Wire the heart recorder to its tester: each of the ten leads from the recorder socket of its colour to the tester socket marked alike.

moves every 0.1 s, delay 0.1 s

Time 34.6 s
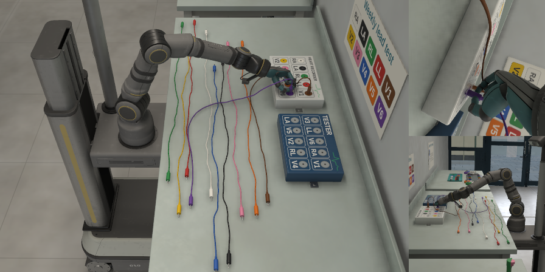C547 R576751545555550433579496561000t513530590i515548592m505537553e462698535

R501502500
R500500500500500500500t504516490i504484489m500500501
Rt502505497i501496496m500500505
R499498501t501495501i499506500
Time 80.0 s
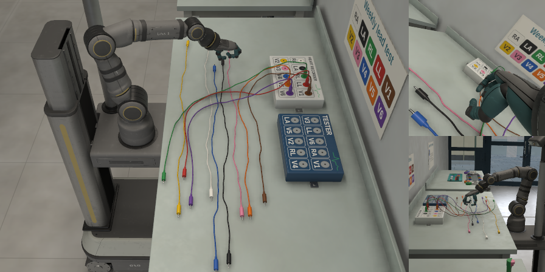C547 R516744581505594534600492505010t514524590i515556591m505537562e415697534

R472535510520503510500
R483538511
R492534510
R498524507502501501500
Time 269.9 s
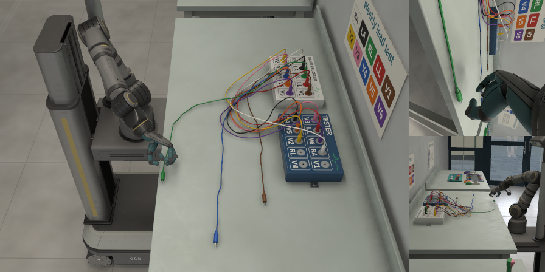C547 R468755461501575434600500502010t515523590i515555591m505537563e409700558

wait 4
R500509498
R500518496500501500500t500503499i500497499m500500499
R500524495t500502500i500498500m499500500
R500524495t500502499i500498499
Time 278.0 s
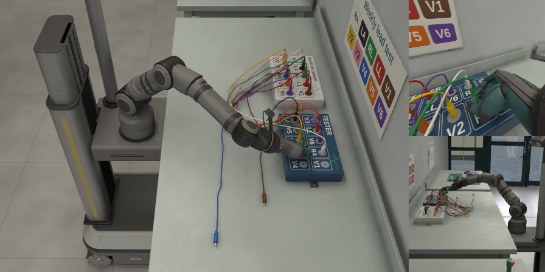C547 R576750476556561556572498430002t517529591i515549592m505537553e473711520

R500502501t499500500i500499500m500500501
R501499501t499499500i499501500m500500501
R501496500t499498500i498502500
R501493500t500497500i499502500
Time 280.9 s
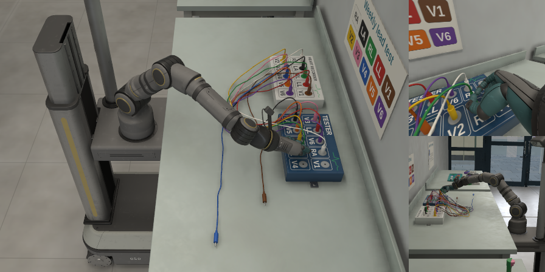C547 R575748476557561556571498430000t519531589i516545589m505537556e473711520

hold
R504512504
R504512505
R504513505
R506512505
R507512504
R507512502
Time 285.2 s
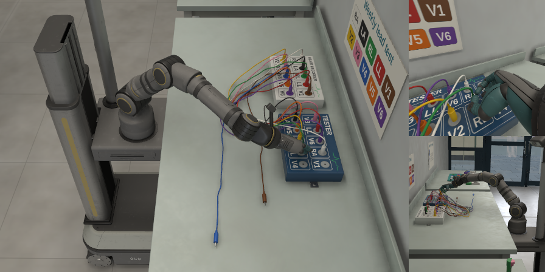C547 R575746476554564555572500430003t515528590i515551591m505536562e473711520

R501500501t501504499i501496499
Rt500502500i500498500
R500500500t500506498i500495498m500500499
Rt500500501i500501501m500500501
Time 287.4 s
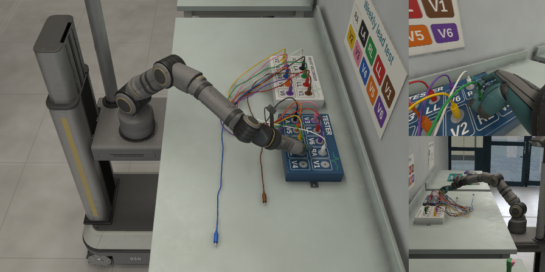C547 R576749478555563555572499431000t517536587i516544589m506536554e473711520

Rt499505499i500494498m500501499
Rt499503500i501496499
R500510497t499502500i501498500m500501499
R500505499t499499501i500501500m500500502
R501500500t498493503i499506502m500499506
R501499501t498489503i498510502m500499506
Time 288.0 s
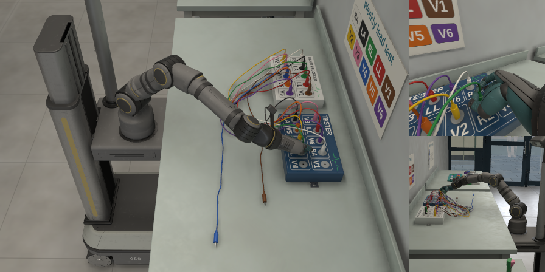C547 R576749478554563555572499430000t517535588i517545589m506537554e473711521

R500498499t497489503i498511503m500500505
R495495495t499493501i498509502m500500505
R490491489t499497500i499503500
R485489484
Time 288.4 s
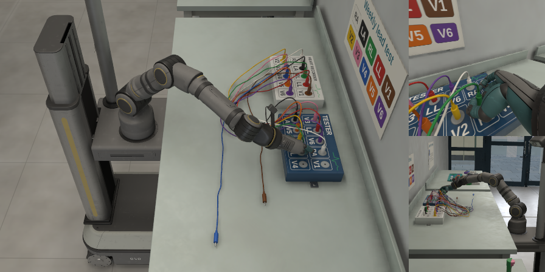C547 R576748477554563555572500430010t515524591i514556592m506537561e473710520

R484488482
R485489484i500499500
R487491487
R491494491
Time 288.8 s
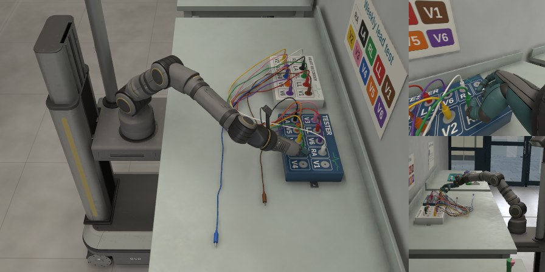C547 R570744471554563555572500430010t514523591i514556592m506536563e471710519

R494496493
hold
R499499498
hold
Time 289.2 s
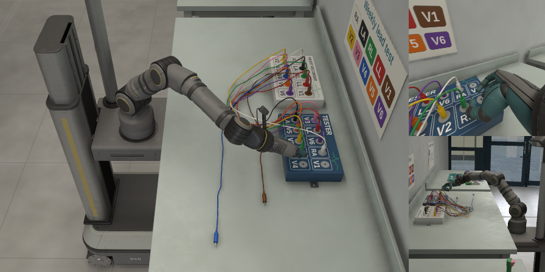C547 R569743470554563555572500430010t514523591i514555592m506536563e470710518

hold
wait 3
R504501505
R509503509t500503500i500498500
R513505513t501505498i501495498m500500499
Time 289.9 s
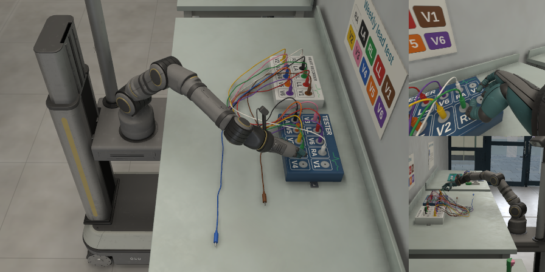C547 R570743470554563555572500430009t514524591i514555592m506536563e471710518

R515507513t500502500i500498500m499500500
R513507512t501505498i501494498m500500499
R510507510t501511495i502489495m500500497
R508506508t500499500i500499500m500500501
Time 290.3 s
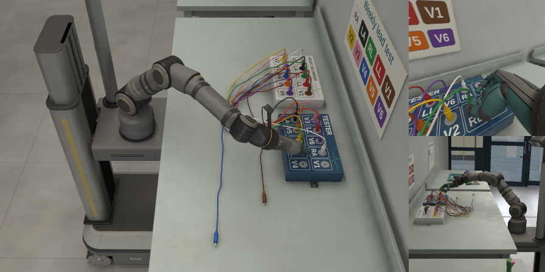C547 R574745474554563555572500430000t515530588i516548589m505536561e472711520

R506506506t500496502i499505502m500500501
R504504504
R502501502t500500502i500501502
R501500500t500503499i501496499
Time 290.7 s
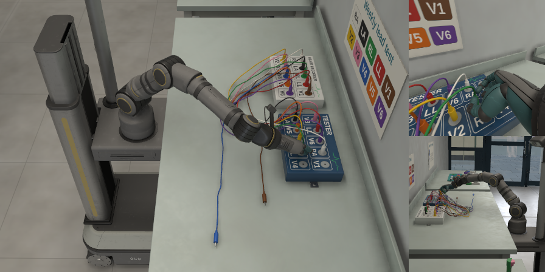C547 R575747476554563555572500430004t515527590i515552591m505536562e473711520

Rt500502500i500498500
Rt500506498i500495498
R500500500t500500501i500501501
Ri500501501
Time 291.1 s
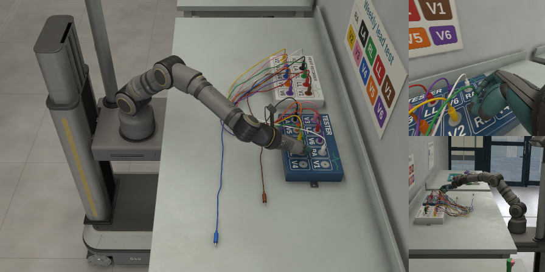C547 R575747476554563555572500430000t515531590i515548591m505536562e473711520

hold
hold
hold
R500501500t500501499i500498499
R500503500t500507497i501493497m500500499
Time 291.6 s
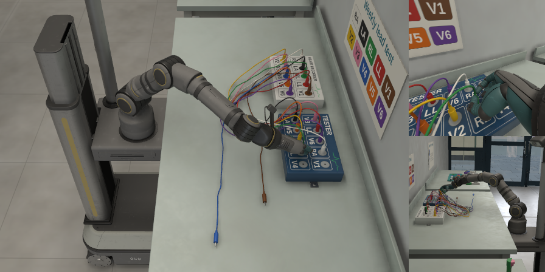C547 R575747476554563555572500430001t515530590i515549592m505536562e473711520

R501505500t501512493i502488493m500500497
R501506500t502515491i503487491
R502508501t500512494i501490494m500500497
R502510501i500490494m500500497
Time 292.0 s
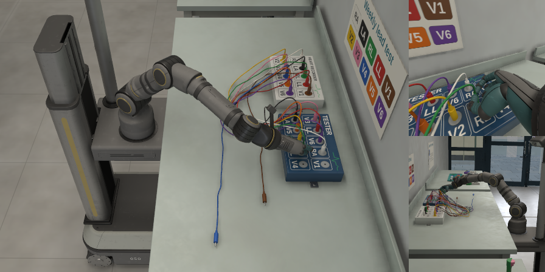C547 R575747476554563555572499430000t516531589i517547591m505536559e473711520

R502512501
R502514501t500511495m500500497
Rt500510495i502491496
R501514501t500511494i502490495m500500498
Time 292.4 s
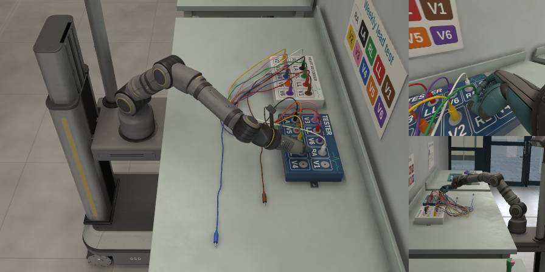C547 R576749476555563555572499430000t517532589i517547590m505537556e473711520

R501510501t499512494m500500498
hold
Rm500501498
hold
hold
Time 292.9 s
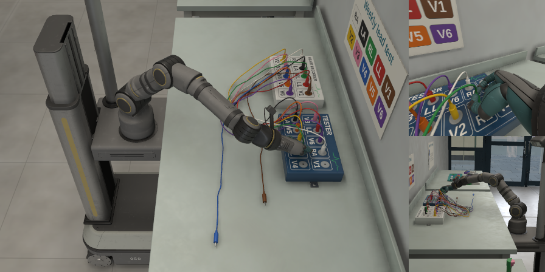C547 R576749477555563555572498430000t517532589i516547590m505537553e473711520

R500505500t500510495m500500501
R500500500t499503499i500497499m500499504
R500499500t498494501i499505501m500501506
R500499500t498491502i498508502m500500508
Rt498490502i498509502m500500506
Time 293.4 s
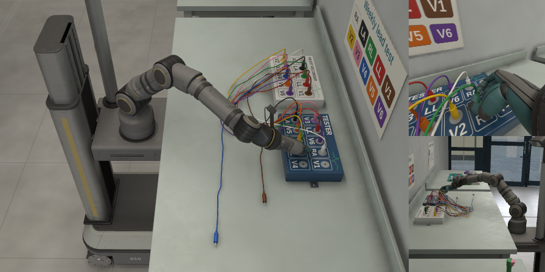C547 R576748477554563555572500430006t515527590i515552591m505537560e473711520

R499498499t499494501i499506501m500499503
R494491494t500498500i500502500m500500501
R486482487
R477472480t500501500i500499500
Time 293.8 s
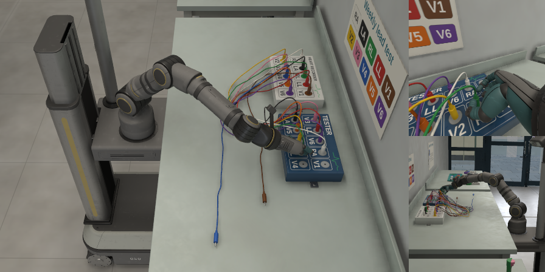C547 R574746475554563555572500430011t514523591i514556592m505537562e472710520

R468465477
R458460480
R451458486
R453463493
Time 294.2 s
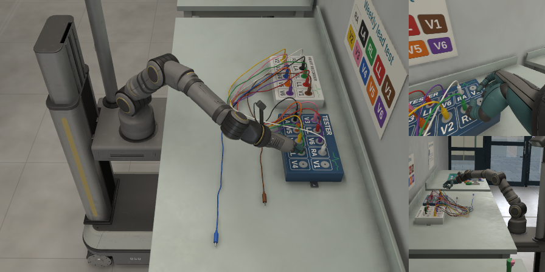C547 R560733468554563555572499430010t514524591i514555592m505537562e466706520

R461471497
R476483499
R488492500
hold
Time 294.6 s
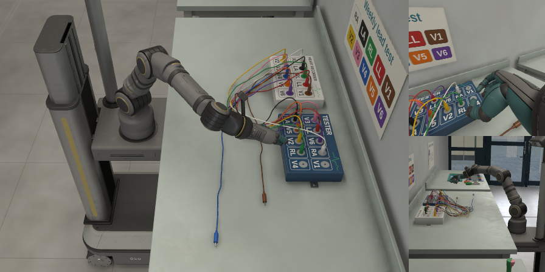C547 R552727468554563555572500430010t514524591i514555592m505537562e460702522

hold
hold
B500499500
B500491500
B500476500
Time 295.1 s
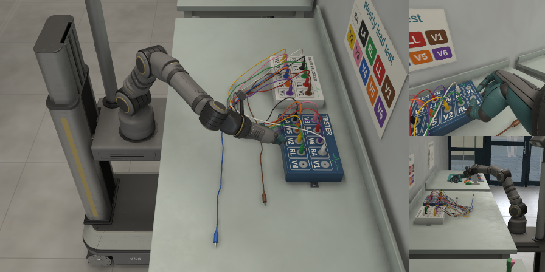C547 R552727468554563555572500430010t514524591i514555592m505537562e460702521

B500460500
B501447500
B501442500
B501444500
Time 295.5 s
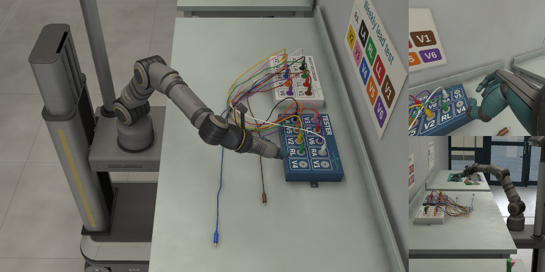C547 R552727448554563555572500430010t514524591i514555592m505537562e460702502

B500452500
B500466500
B500483500
hold
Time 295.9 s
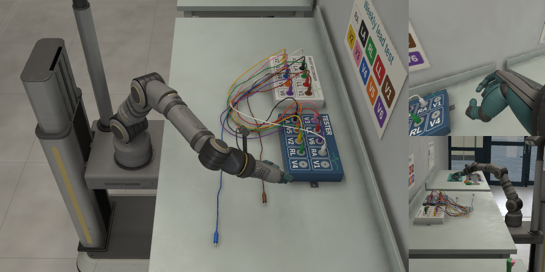C547 R552727433554563556572500430010t514524591i514555592m505537562e460702488

hold
hold
hold
hold
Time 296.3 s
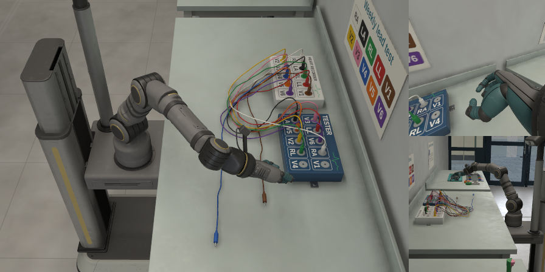C547 R552727434554563555572500430010t514524591i514555592m505537562e460702488

hold
R502501501495498503500
R503501503489496507500
R505503505481493511500
R506504507476491514500
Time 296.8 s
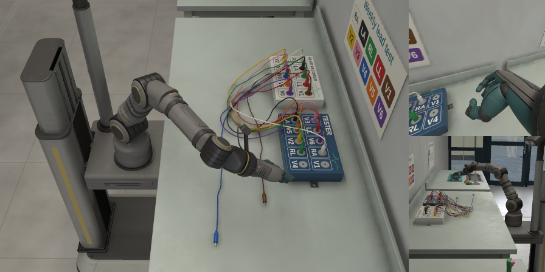C547 R553728435547574549575496434010t514524591i514555592m505537562e461703488

R506505508473489516500
R506505509472488517500
R505506509472487517500
R503506510472487516500
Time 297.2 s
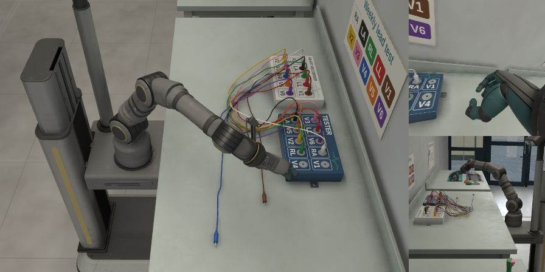C547 R554730436529591531583493445010t514524591i514555592m505537562e464703491

R501507511471486515500
R498507512471486514500
R495508513471485512500
R492509514471485511500
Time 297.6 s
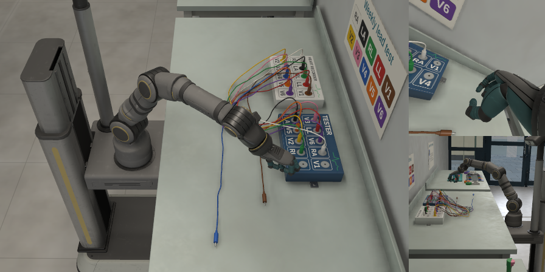C547 R553733440510600499593491463010t514524591i514555592m505537562e464701496

R489510515471485510500
R487511516470485509500
R486511517470484509500
R485512516470485508500
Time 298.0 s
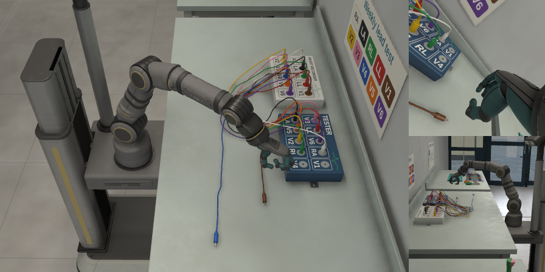C547 R548736443503594467598491483010t514524591i514555592m505537562e457697503

R485515515470485509500
R487520512471486509500
R491531506475488508500
R495540498481491507500
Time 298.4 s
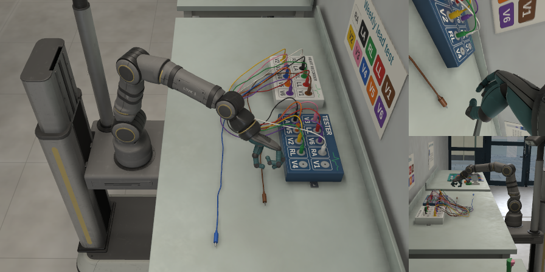C547 R544742446502582442600496498010t514524591i514555592m505537562e448694507

R498542493488495504500
R499535491
R500524493
R500515495
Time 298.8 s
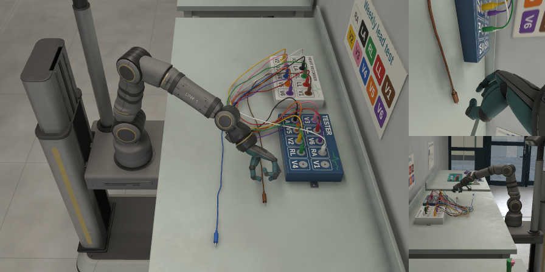C547 R544753444502575434600500503010t514524591i514555592m505537562e450695507

hold
hold
R500501499
hold
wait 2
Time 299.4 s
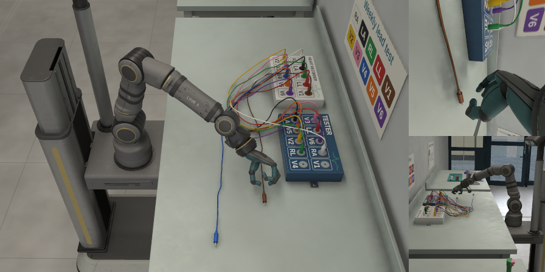C547 R544755443502575434600500503010t514524591i514555592m505537562e451695507

hold
R501508496500502501500i500499500
R501516492500503501500t501503499i501496499m500500499
R501523490501504501500t500500499i500499500m500500501
R501523490501503500500t501504498i501496498m500500499
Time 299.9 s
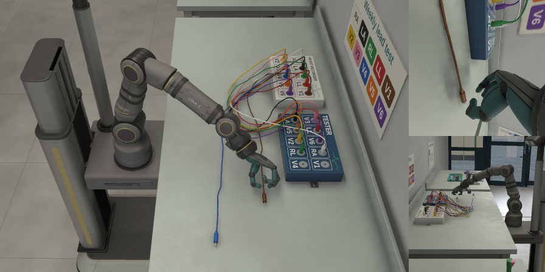C547 R544759441500575434600500500007t515525590i515553591m506537562e454696507

R501520493t500500501i500501500m500500501
R500517495500501500500t500501501i500498501
R500512497t500503501i500496501
R500508499
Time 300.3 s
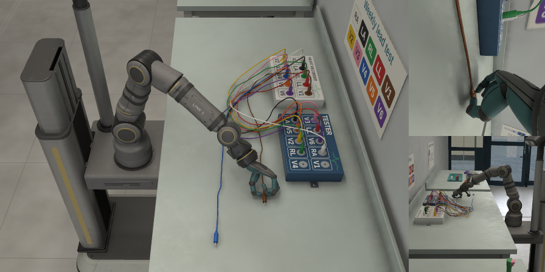C547 R544765439499576435600500498005t515526591i515551592m506537562e457697507

Rt500503500i501495500
Rt500500499i500498499
Rt501504497i501495497m500500498
Rt501507496i502492495m500500497
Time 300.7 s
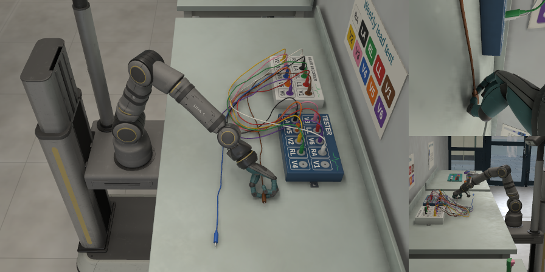C547 R544766439499576435600500498003t515528590i515549591m506537562e458697507

Rt501508496
Rt501508497i502491496m500500497
Rm500500497
hold
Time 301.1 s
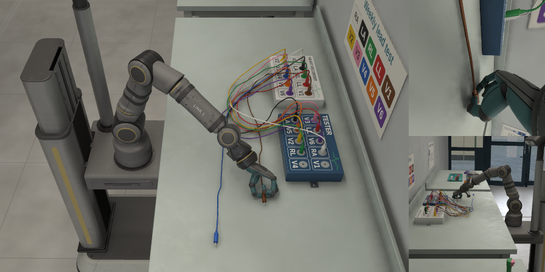C547 R544765439499576435600500498002t515528590i517549591m506537558e458697507

Rt501508496m500500497
hold
R500498500
R501487500i500492496m500500498
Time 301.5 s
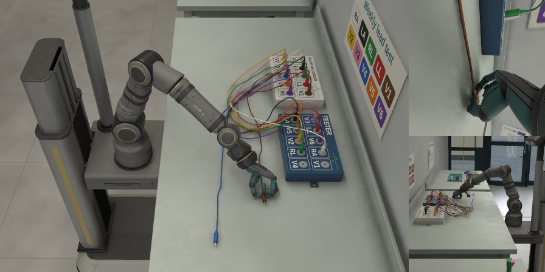C547 R544765439499576435600500498002t515528590i517549591m506537555e458697507

R502474500502501500500
R506461501506503497500t501506498i499494497m500500498
R511459503512505495500t501503499i499497498m500501498
R519465506520508491500m500501499
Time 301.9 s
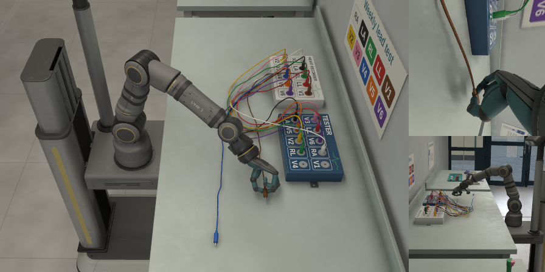C547 R545756440499579439600498496002t515528590i515549592m506537553e455696505

R524474508526510489500
R525480509530511487500
R525483510531511486500t501505498i501496498
R523484510531511486500i501495498
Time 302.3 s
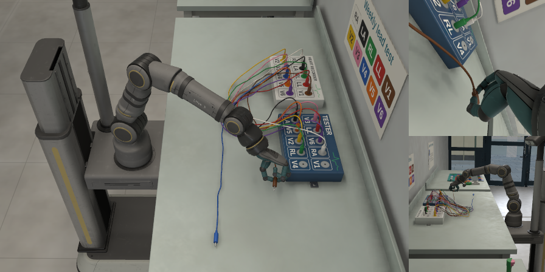C547 R553749443504594465598489482003t515528590i515549591m506538553e458698502

R523485510531511486500t500506497i501494497
R524486509531512486500t500507497i501493497
R526486509531512486500t500508496i501492496
R529486508531512487500t501509496
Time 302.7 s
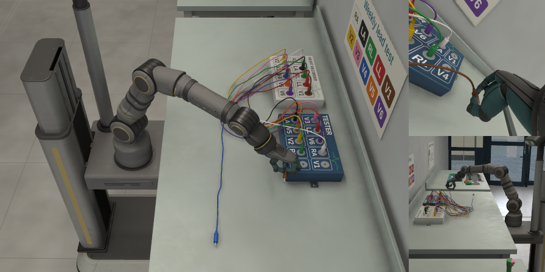C547 R561744448516599497592484465003t515528590i515549592m506538553e462700498

R531487507531512487500i502491495
R532487507531511488500
R531488507531512487500
R530490508530512487500
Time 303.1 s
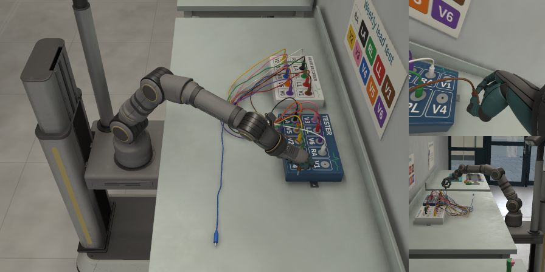C547 R571740451531591528584487448002t515528590i516549592m506538553e468705493

R529495510530512487500
R530504512529511488500
R529513513526510489500
R525518511519508491500
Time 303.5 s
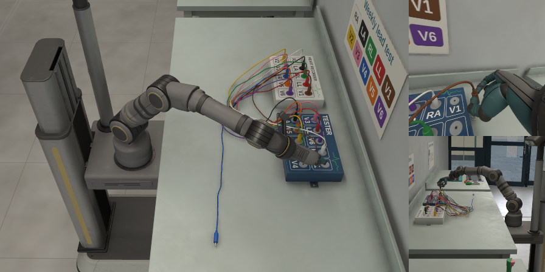C547 R581739455547573550576496435002t515528590i516548592m506538553e472708490

R518518510513506494500i501492496
R512514506508503496500t501506498i500494497
R507509504505502498500t501504499i500496498
R504505502
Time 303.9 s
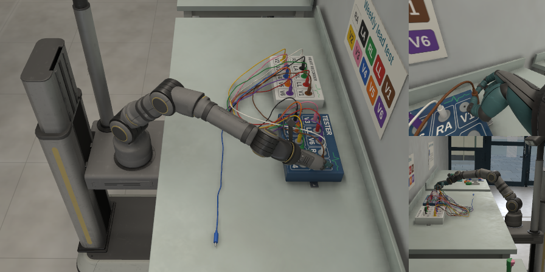C547 R586744458553564556572500431003t515528590i515549592m506538553e474710489

hold
hold
hold
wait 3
R506501506500500497500
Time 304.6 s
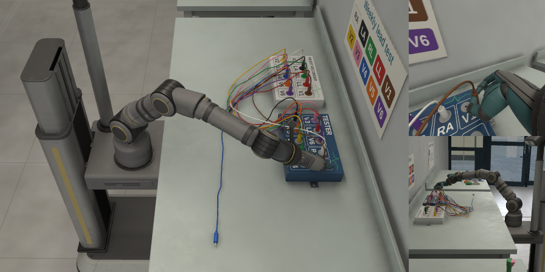C547 R587745459554563556572501430003t516528591i515549592m506538553e474710489

R512502512501500494500
R515504516501500493500
R514505515501500493500
R509505510
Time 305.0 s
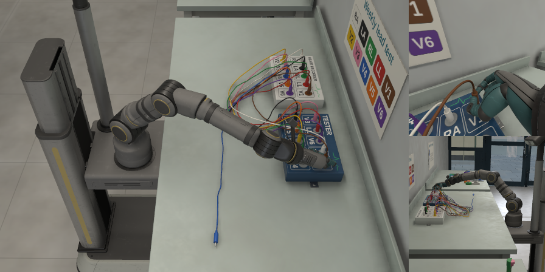C547 R591745463557559556572497431003t516528591i515549592m506538553e475711489

R505505505
R502505502
R500505500
R500505500
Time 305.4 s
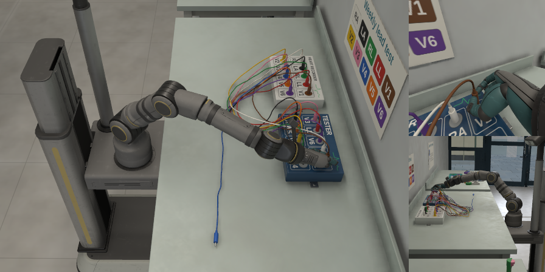C547 R592747464559558557572495430003t516528591i515549592m506538553e475711488

R500505500
R500505500
R500505500
hold
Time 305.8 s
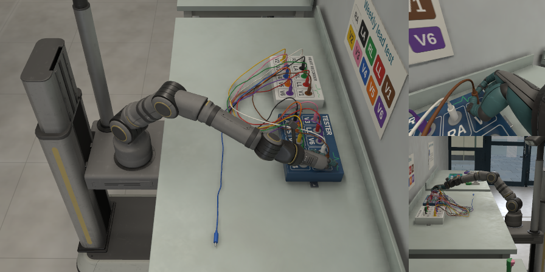C547 R592749464559558556572495430003t516528591i515549592m506538553e475711488

hold
Rt499505498i501495498
Rt499506497i501494497
Rt499507497i501493497
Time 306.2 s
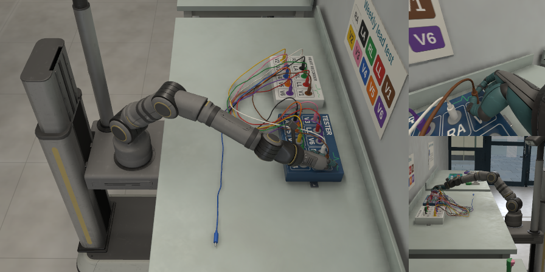C547 R592749464559558556572495430003t516528590i515549592m506538553e475711488

Rt500508496i501492496
Rt500509496
Rt500510495i502491495
R500503500t501515492i503486491m500500501
R501505500t502521487i505481486
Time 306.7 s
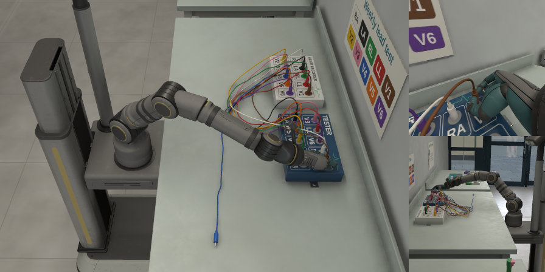C547 R592749464559558557572495430002t516528590i516549592m506538553e475711488

R501507500t502522486i504480485
R501508500m500500499
R501509500
hold
